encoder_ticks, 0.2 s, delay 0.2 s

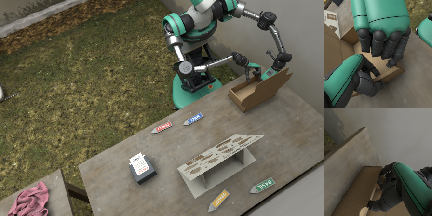R joints 78 16 -81 97 41 -53 -16, 536 132 858, 61 -5 -79, 3 100 -4, 48, tips 15 4 124, 15 90 126, 6 44 74, -10 40 66, -21 40 59. L joints 84 39 -76 69 99 -76 -62, 590 184 830, 1 20 -98, -4 98 20, 1, tips 17 -33 124, 17 -51 124, 6 -45 63, -10 -43 56, -22 -42 51. Torso joints 200. Base. Camera 1144 -727 2049, -52 15 -84, 46 88 -13
2935,2236,1127,3149,2516,1441,1866,48,15,4,124,15,90,126,6,44,74,-10,40,66,-21,40,59,3005,2489,1186,2836,3171,1184,1342,1,17,-33,124,17,-51,124,6,-45,63,-10,-43,56,-22,-42,51,200,0,0,2048

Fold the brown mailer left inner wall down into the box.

2925,2238,1121,3142,2508,1453,1864,47,15,5,124,16,89,125,6,44,74,-10,40,66,-21,40,59,3002,2488,1185,2831,3170,1185,1338,0,20,-57,114,22,-28,111,6,-45,62,-10,-43,56,-21,-42,50,200,0,0,2048
